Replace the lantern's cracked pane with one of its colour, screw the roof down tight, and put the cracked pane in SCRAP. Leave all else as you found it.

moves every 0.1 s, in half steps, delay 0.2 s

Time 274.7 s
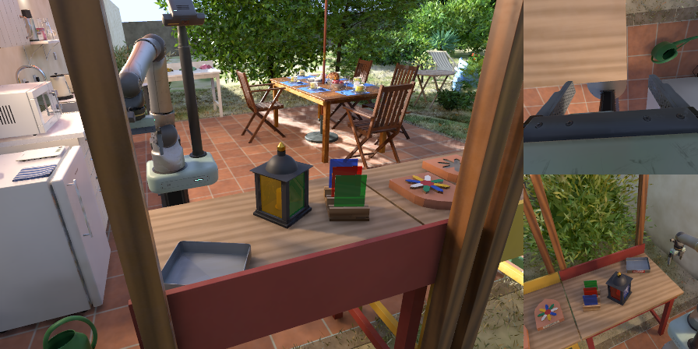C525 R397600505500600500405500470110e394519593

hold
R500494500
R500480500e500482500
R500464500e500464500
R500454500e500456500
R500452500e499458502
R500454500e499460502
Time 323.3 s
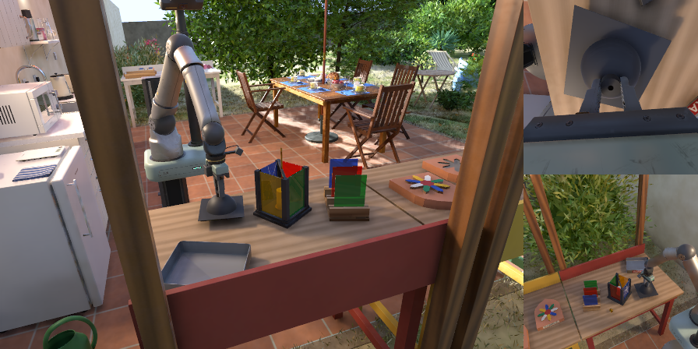C525 R455647519500600500546500411027e426521572

R500508500
R500502500
hold
hold
R500502500500500500523
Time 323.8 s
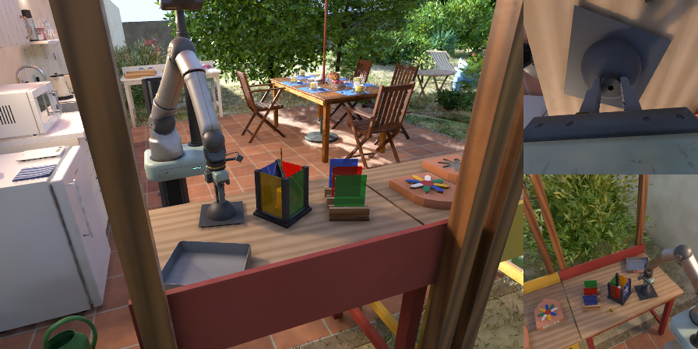C525 R455651519500600501546500411027e427523569

hold
hold
hold
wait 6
R500478500
R504454502500498500500
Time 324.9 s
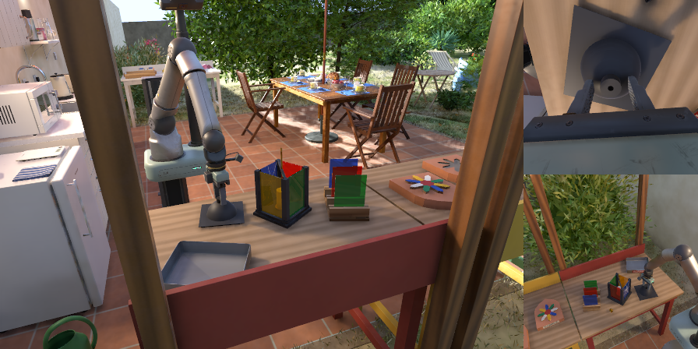C525 R455652519500600501546500411050e427523569

R518440505502496496500
R534438508507494495500
R547432513513486488500
R559424516518480482492
R564422519520478479500
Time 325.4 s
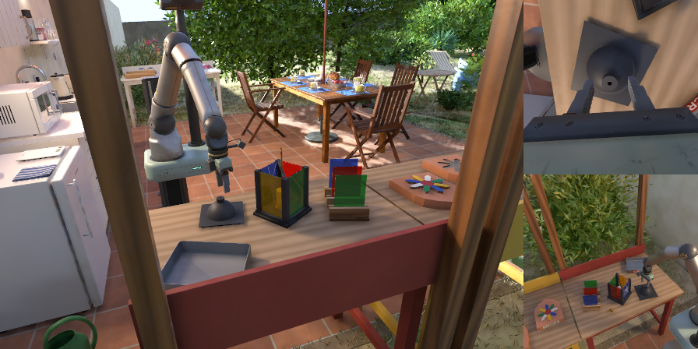C525 R461638520504600504550502413050e423518573

R569426519521478477486e488496496
R574434517521478477500
R581442516519478476495
R585454509517480475500
R584464507514484478500
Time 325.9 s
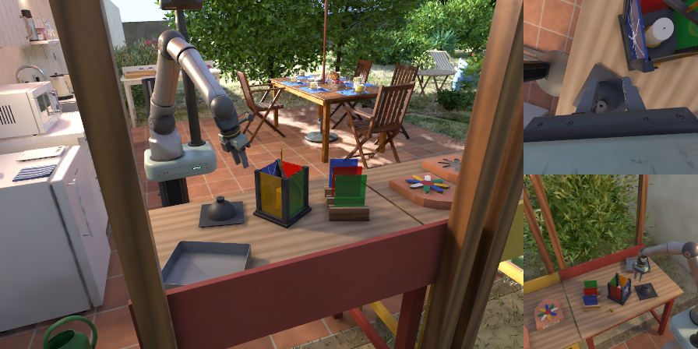C525 R480617525521595525568504427030e418517573

R571474502507490486500
R551480501504496493500
R527490500
hold
R500500500
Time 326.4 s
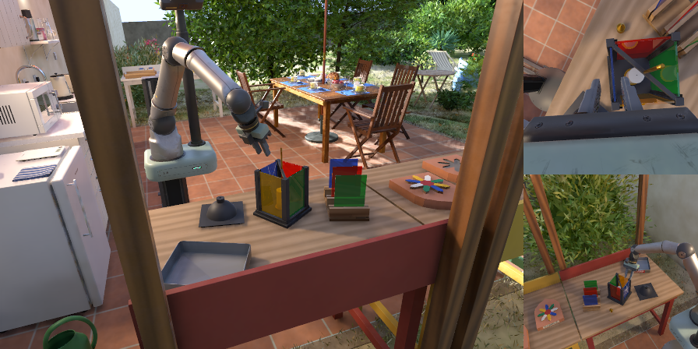C525 R498609526530588536576500435030e423522566

hold
R502502501500500500495
R504516504
R510534512500500500497
R511546514
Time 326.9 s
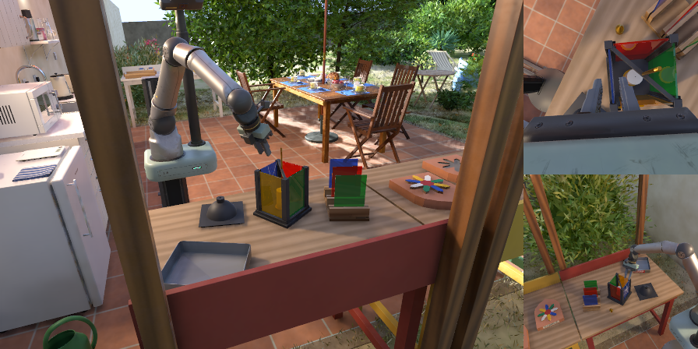C525 R499610526531588536576500435025e423523566

R510552512
R505550507e517516493
R503544504e515514492
R500532500e511510492
R498522499
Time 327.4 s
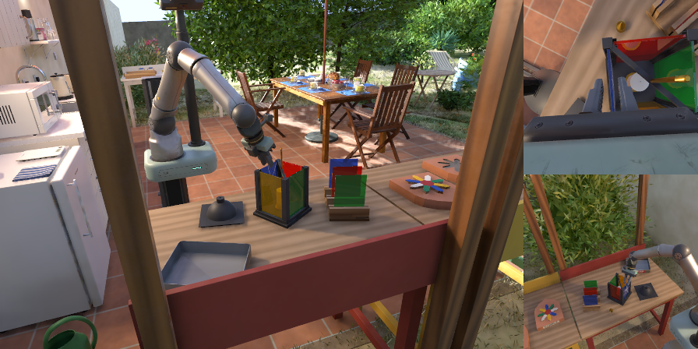C525 R501623529531588536576500435022e427526564

R500512500
hold
hold
R500500500500498500478
R500500500
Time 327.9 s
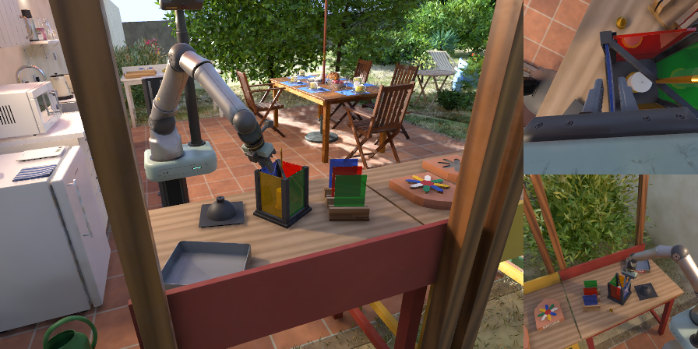C525 R501627529531588536576500435022e429528563

hold
hold
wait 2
R500484500
R500466500
R500446500
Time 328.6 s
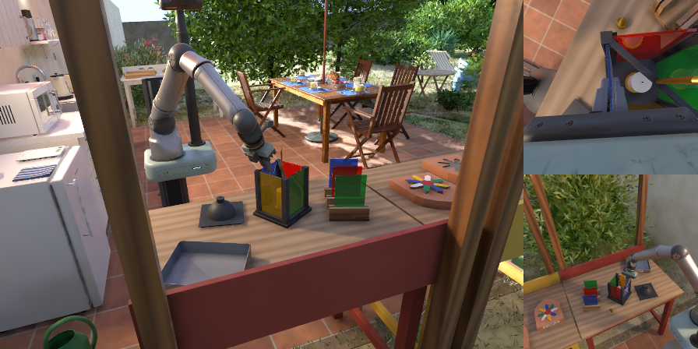C525 R501627529530588536576500435003e429528562

R500430500
R498416499
R500412500
R500410500
R500410500
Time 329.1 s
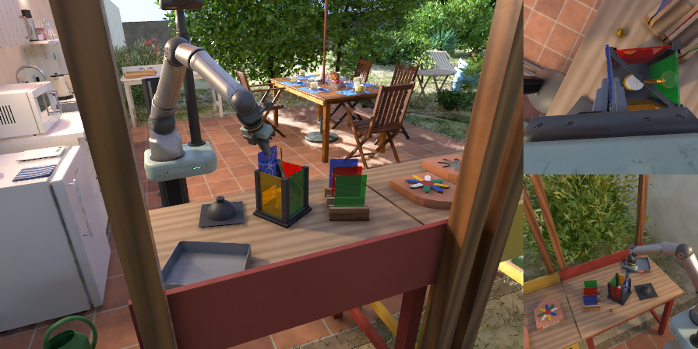C525 R501608529530588536576500435003e425523567

R500418500
R500428500
R496446494
R492462485
R481476466500504500500
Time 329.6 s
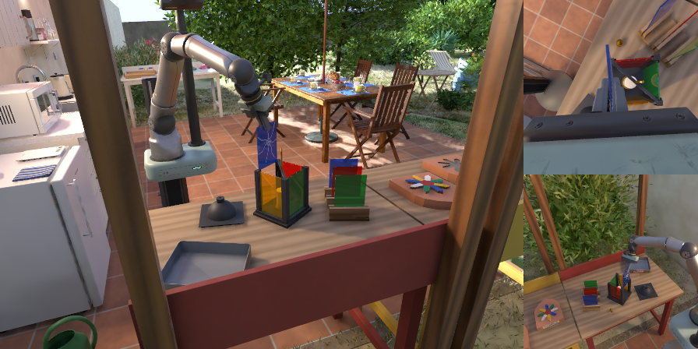C525 R501586529530588536576500435003e421518571

R471484447497506501500e499506488
R461486427495512502500
R456488415493518501500
R450494408492524503500
R450500403489528504500
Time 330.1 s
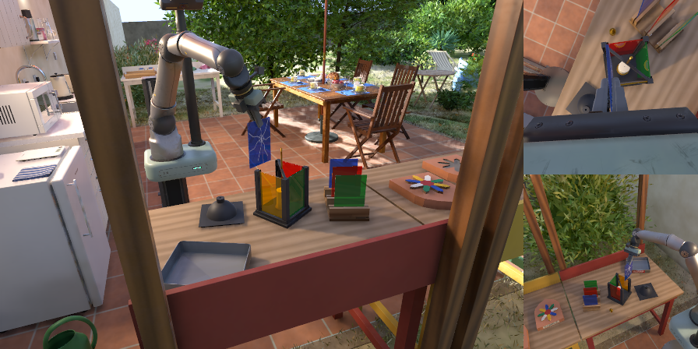C525 R494580515532590531571499430003e420519568

R454506405487530503500
R452510404488532501500
R452518404489532499500
R454526405489530499500
R454532409490530497500
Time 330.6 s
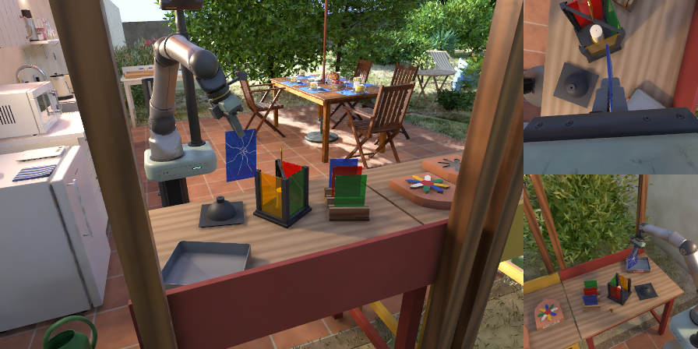C525 R480582488536592512549492413003e416522562

R457538411489532495500
R461544413489532495500
R462550416489530495500
R463556418490530493500e499524470
R464560421491530491500e499526470
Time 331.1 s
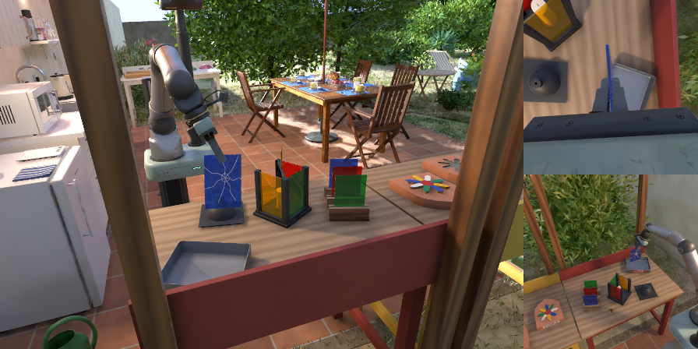C525 R469591465540591494524483404003e414527553

R467562423491528491500e496532464
R467560423492526489500e493538461
R468556426493520492500
R471548434496512496500
R477536448497506496500
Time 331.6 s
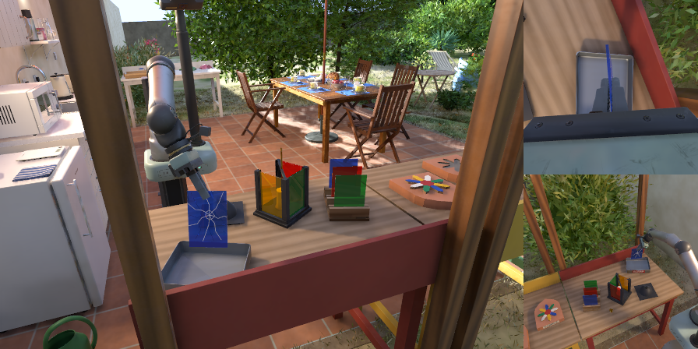C525 R459608443543587475496475403003e412536543

R481526461
R492512480498502499500
hold
hold
R499498502
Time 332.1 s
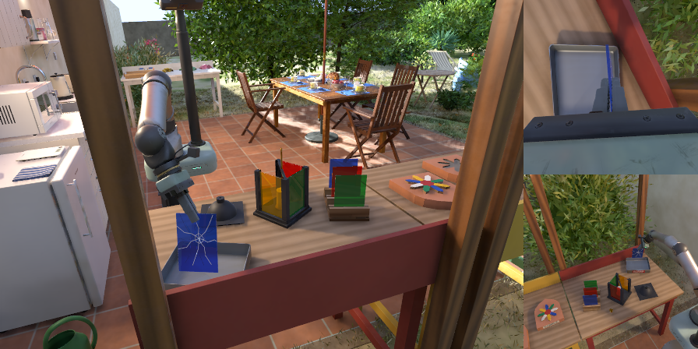C525 R453617430544585470488472405003e410547534

R498502499
R497518492500502500500
R494538486
R495550484500502500500
R496550485
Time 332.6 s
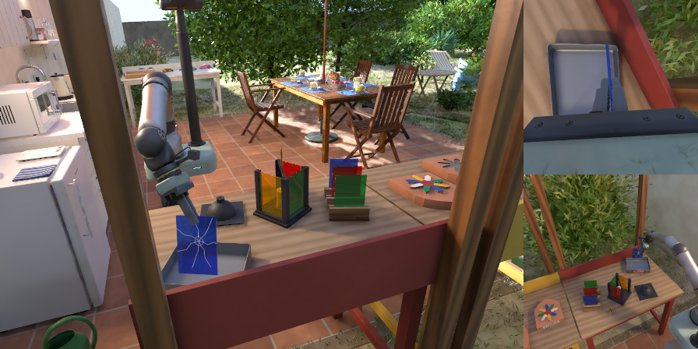C525 R452620429543585470488472405003e410547533

R497542487
R498530490
R498518495
R499510497
R498506499
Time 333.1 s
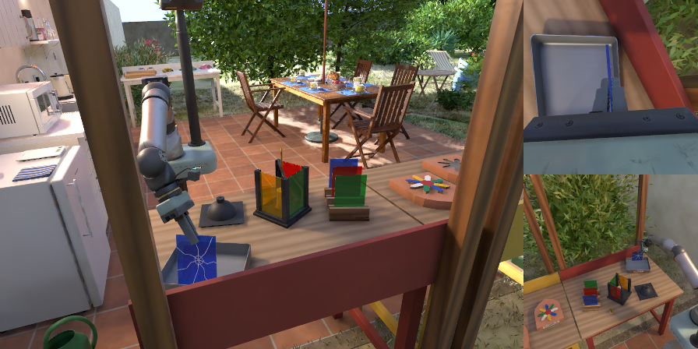C525 R452631425543585470487473405003e410555529

hold
hold
hold
R500500500500500500540
R500500500500500500540
R500500500500500500540
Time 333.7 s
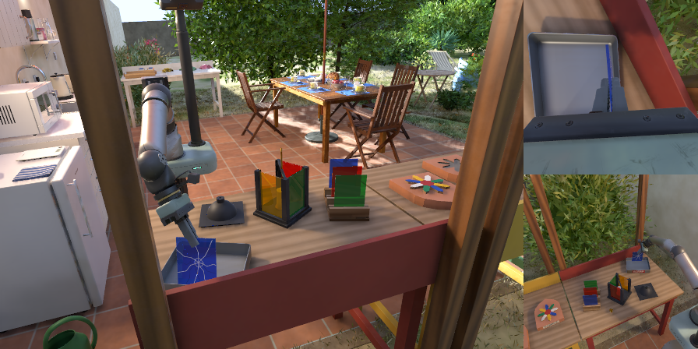C525 R451633425543585470487473405003e410556528

R500500500500500500520
hold
hold
R502506510
R503518529
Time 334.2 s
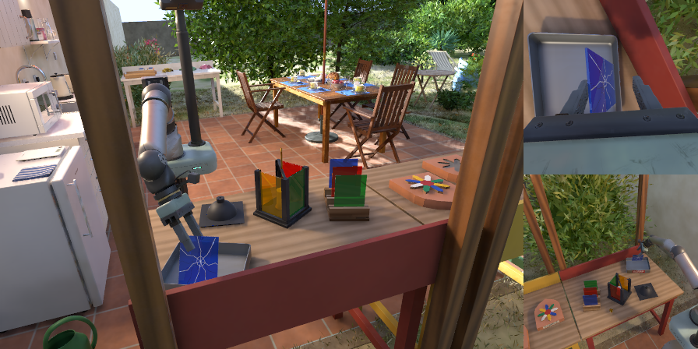C525 R451632425543585470487473405064e410556528

R507528544
R507536548
R507544548
R507550544
R505554538e501496503
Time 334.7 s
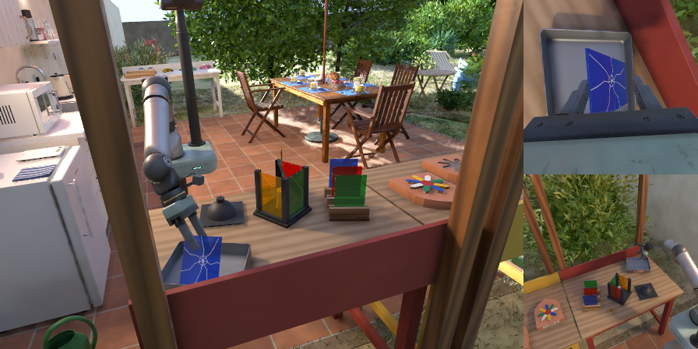C525 R453638434543585469487472405064e410550532

R503558533e501504498
R504554527e497510492
R502546519e496512491
R501530512
R500512504
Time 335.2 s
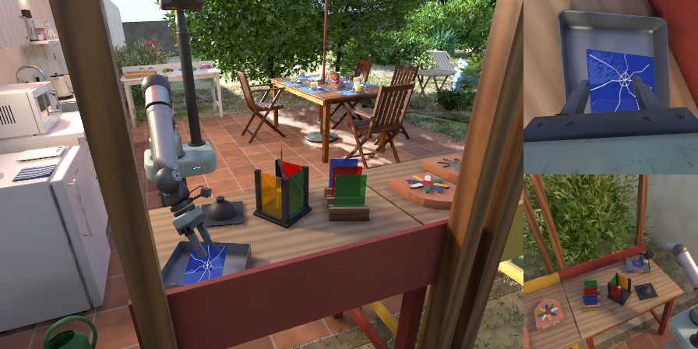C525 R454653444543585470487472405064e409550532

hold
hold
hold
R499488502
R499474506
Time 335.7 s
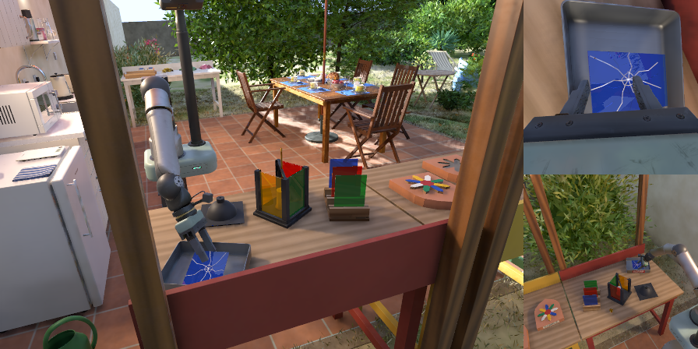C525 R454657445543585470487473405064e409551531

R502468510
R505466512
R516466517
R530464524
R550460534504498500500
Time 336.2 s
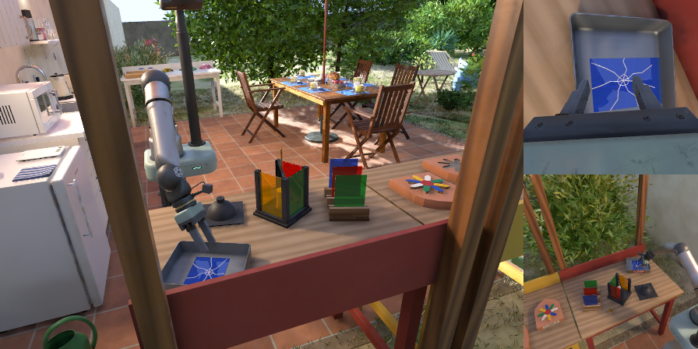C525 R455650448543585469487472405064e409546534

R563454543507498499500
R571448549509498500500
R573448550512496499500
R576450549512496499500e541482539
R577450552512496499500e541484539
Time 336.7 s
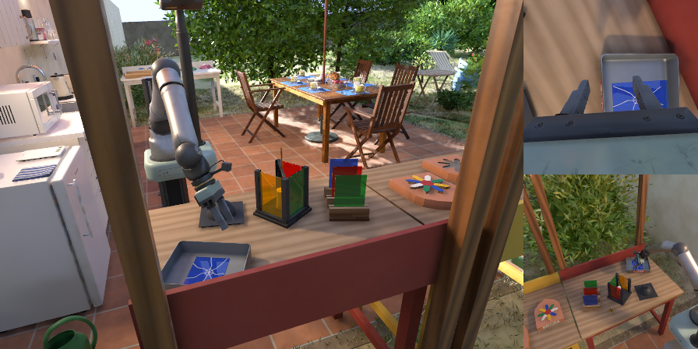C525 R471637459544586475488478403064e417538543

R578450553512496499500e534488535
R578452550512496499497e529492531
R578454553512496499500e529494528
R579454553512496499496e529498526
R579456553513496497500e529502523
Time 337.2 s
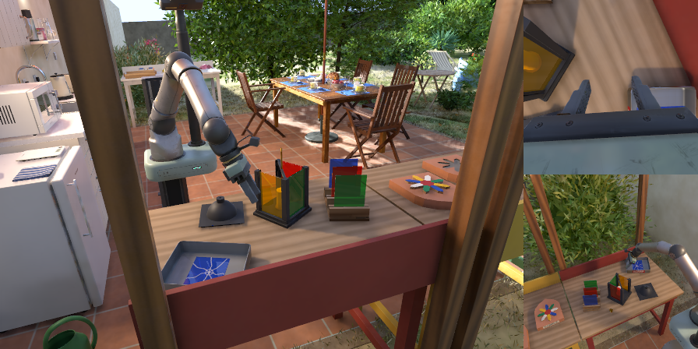C525 R493623473545588486492489401061e427534553

R580460554511496496496
R582464555510498498500
R581468557507498499495
R580474558
R581480561500498500495
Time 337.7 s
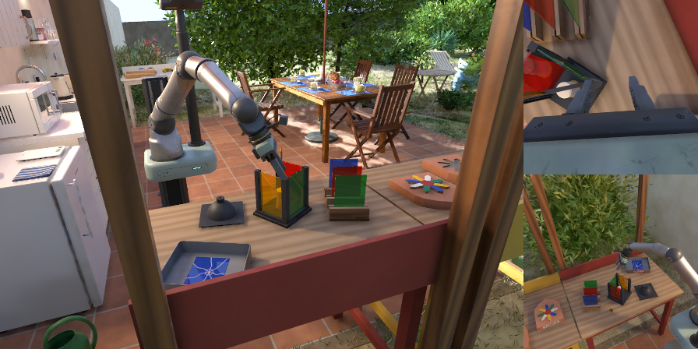C525 R515612488547588497495499400047e435534559

R580490567
R575500569500500500495
R571504572
R570508574501500498497e538512540
R569508575e537514541
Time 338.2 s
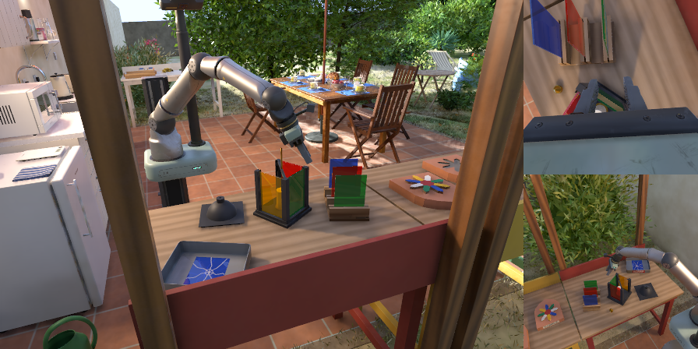C525 R537609507547588498495500400037e444537568

R570506578500500500500e535516538
R568506579
R566506578
R561506574
R557504565
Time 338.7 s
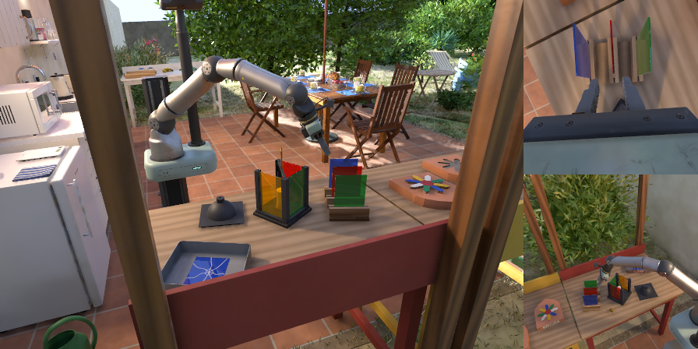C525 R556611528547588498495500400034e454541578

R545502552
R532502539
R515502519
hold
hold
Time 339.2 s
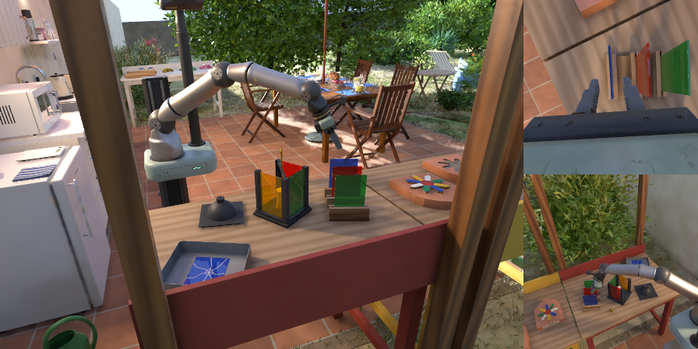C525 R569612543547588498495500400034e462547585

R500500500
hold
R505508498500500500493
R514526498
R521542497500502500497
R523550498
